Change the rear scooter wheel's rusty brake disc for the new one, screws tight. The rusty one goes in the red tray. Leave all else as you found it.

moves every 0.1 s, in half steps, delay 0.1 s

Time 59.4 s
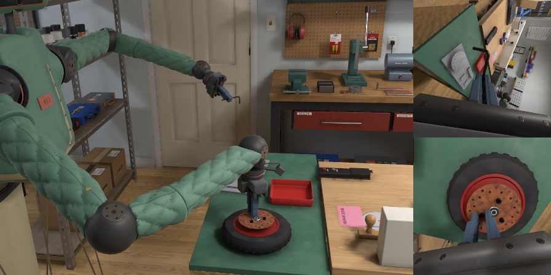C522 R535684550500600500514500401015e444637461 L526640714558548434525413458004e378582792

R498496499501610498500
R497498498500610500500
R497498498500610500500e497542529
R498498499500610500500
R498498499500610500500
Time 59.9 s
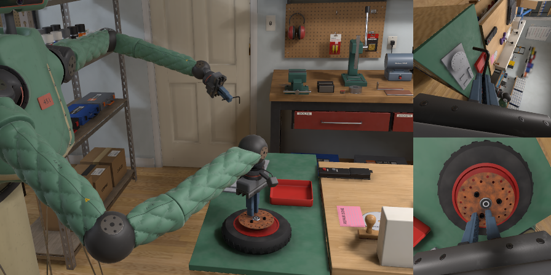C522 R535684550500600500421500438015e441647465 L526641714558548434525413458004e378581792

R499496497500610500500
R497498498500610500500
R496498499500608500500
R498498499500606500500
R498498499500568500500
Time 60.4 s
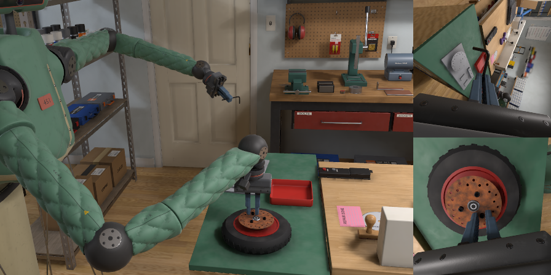C522 R535684550500600500407500536015e438658472 L526641714558548434525413458004e378581792

R497498498500526500500
hold
R497498498500500500485
R498496499
hold
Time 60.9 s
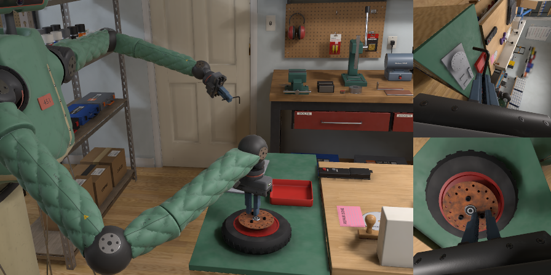C522 R535684550500600500416500555014e438659473 L526641714558548434525413458004e378581792

hold
R498496499501494498500
R498496499501458498500
R498496499500416500500
R498496499498394499500
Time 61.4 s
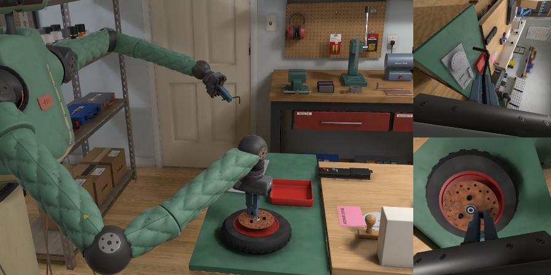C522 R535684550500600501410500543009e438658471 L526640714558548434525413458004e378581792

R498496499498388499500
R498496499500390500500e517466489
R498496499500390500500
R498496499501392498500
R497496498501392498500
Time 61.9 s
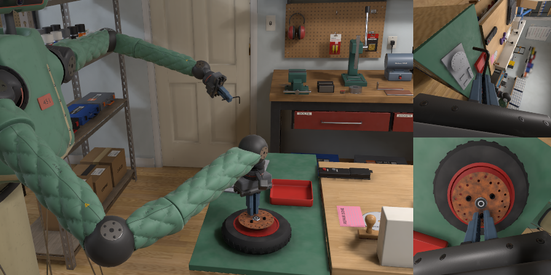C522 R535684550500600500417500444008e442647465 L526641714558548434525413458004e378582792

R497496498500388500500
R497496498498388499500
R497496498500390500500
R497496498500390500500
R497496498500388500500
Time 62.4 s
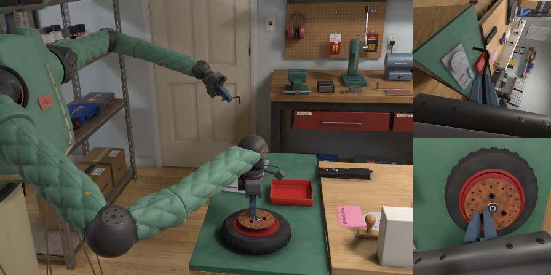C522 R535684550500600500516500401008e445635460 L526641714558548434525413458004e378581792

R497496498500390500500
R497496498500390500500
R497496498500390500500
R498496496498390499500
R498496496498390499500
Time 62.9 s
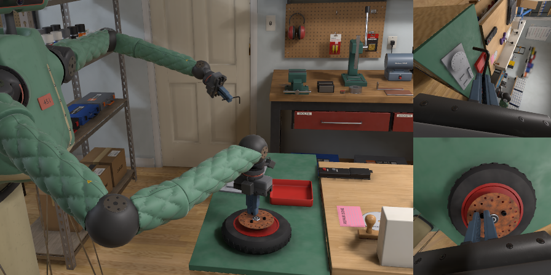C522 R535684550500600500589500455008e447629458 L526641714558548434525413458004e378581792

R498496496500390500500
R498496496500390500500
R498496496498392499500
R499496497498392499500
R499496497498390499500
